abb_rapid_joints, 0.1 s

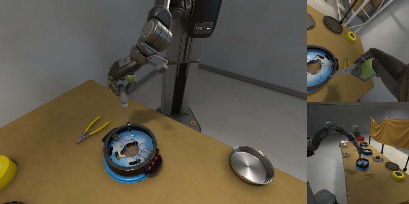R joints 138 19 -15 81 126 55 -84, 482 -456 267, -13 -4 -99, 1 -100 4, 18, tips 17 31 113, 25 65 113, 9 66 114, -12 41 61, -26 46 51. Torso joints 832. Camera 909 -435 579, -73 16 -66, 20 98 2
MoveAbsJ [137.5,18.7,-15.0,81.2,126.2,55.5,-83.6], vmax, fine, tool0;
g_MoveTo 17.9;
Set_thumb [17.3,31.4,112.9];
Set_index [24.8,64.9,113.1];
Set_middle [9.1,66.1,114.4];
Set_ring [-12.0,40.8,61.0];
Set_little [-26.0,45.9,50.6];
Set_torso [831.7];

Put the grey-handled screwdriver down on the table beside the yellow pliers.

MoveAbsJ [126.4,18.8,-13.0,63.3,138.1,73.4,-75.9], vmax, fine, tool0;
g_MoveTo 2.7;
Set_thumb [22.9,70.1,92.0];
Set_index [22.7,46.0,107.3];
Set_middle [5.6,46.5,106.4];
Set_ring [-12.1,41.3,60.8];
Set_little [-25.9,46.0,50.5];
Set_torso [832.7];
